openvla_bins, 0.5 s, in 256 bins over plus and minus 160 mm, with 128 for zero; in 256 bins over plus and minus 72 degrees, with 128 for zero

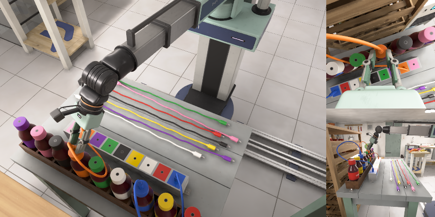R -258 107 744, -41 82 41, -70 -57 44, 27. Base. Camera 1666, -1 -60 -80

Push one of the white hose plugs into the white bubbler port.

185 76 141 131 156 125 71 128 128 128
